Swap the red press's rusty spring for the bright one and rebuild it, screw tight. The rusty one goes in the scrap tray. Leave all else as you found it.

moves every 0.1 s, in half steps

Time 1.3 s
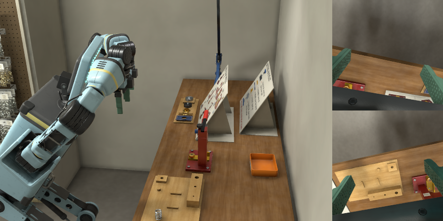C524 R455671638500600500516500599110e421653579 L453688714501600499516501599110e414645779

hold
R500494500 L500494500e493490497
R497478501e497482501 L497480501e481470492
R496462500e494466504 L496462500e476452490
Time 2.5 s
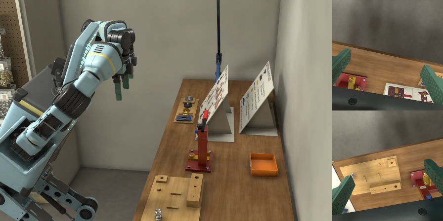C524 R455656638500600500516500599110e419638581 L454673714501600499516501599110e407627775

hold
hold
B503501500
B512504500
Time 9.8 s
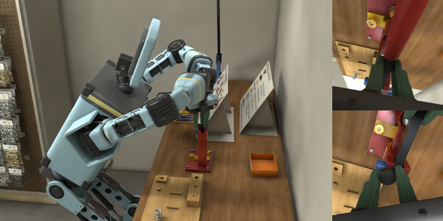C524 R533706658500600500591500541024e495653590 L540711678492587451599500484014e515656776

R501500498500434500500
R501500498500418500500
R501500498500414500500
R501500498500416500500
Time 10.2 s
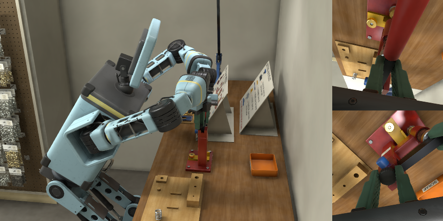C524 R532706658500600500561500579024e498658589 L540711678492587451599500484014e515656776

R502500501500430500500
R502500501498446499500e504506502
R502500501501470498500
L500500500
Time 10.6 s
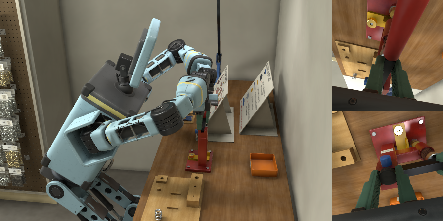C524 R532706658500600500517500598024e499661588 L540711678492587451599500484014e515656776

hold
hold
R502500501500500500520
hold
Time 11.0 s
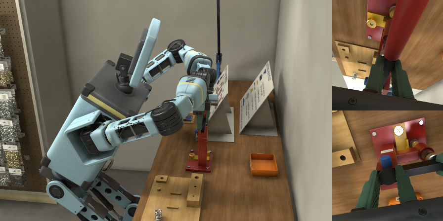C524 R533706658500600500516500599031e499661589 L540711678492587451599500484014e515656776

R500500500
hold
R496498500500502496500
R490498503499502491500
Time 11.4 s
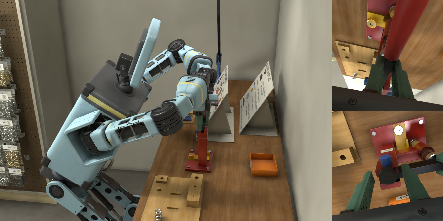C524 R532706658501600500516500599044e499660588 L540711678492587451599500484014e515656776

R483502504497500486500
R479506504496500479500
R480514502496500477494
R486522503496500477500
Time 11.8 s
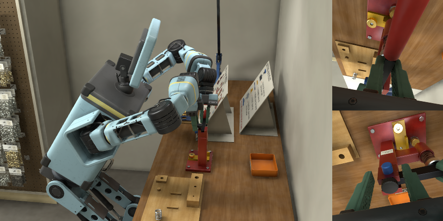C524 R529707658513599498516500599044e496658586 L540711678492587451599500484014e515656776

R495528502498500484493
R502530501
R505524498
hold
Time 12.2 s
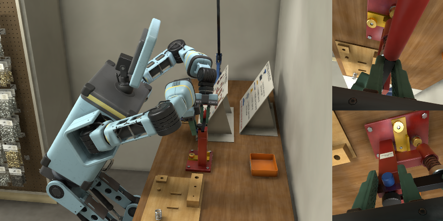C524 R528713659522597497516500599032e497659585 L540711678492587451599500484014e515656776

hold
R500500500500500500468
hold
hold
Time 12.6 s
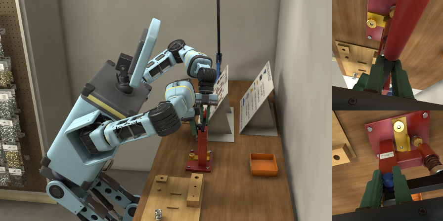C524 R528714658522597497516500599016e497659585 L540711678492587451599500484014e515656776

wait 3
R497500501
R493500501
R490500503
R490500503e497492503
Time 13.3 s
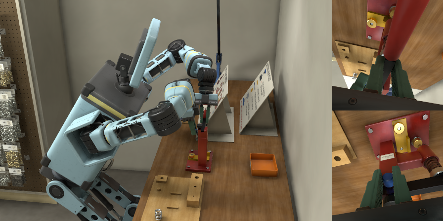C524 R527714659522597496516500599016e497659585 L540711678492587451599500484014e515656776

R490500503
R488500502
R488500502500500500500
R490500503
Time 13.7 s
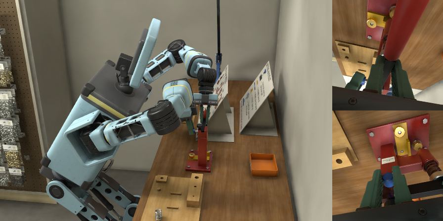C524 R524714659522597496516500599016e496658585 L540711678492587451599500484014e515656776

R490500503
R488500502
R488500502
R488500502
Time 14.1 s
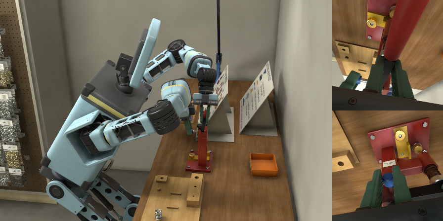C524 R522714659522597496516500599016e496658585 L540711678492587451599500484014e515656776

R492500503
R497500501
hold
hold
R500500500500500500518
